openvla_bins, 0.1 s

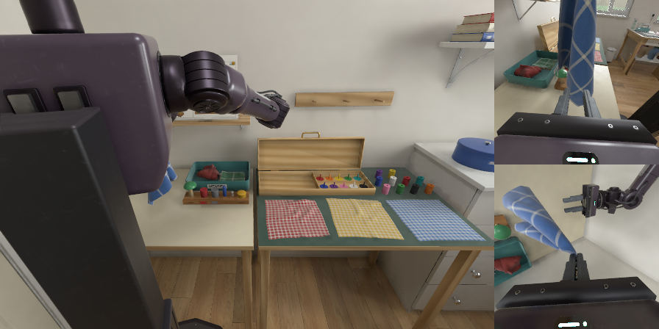R -365 -155 861, -64 43 64, -76 -49 -42, 2. L -500 40 938, 94 25 25, 10 48 -87, 24. Base. Camera 1482, -2 -88 -48

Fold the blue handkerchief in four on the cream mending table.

129 128 128 136 125 121 0 128 128 128 128 128 128 57 128 128 128
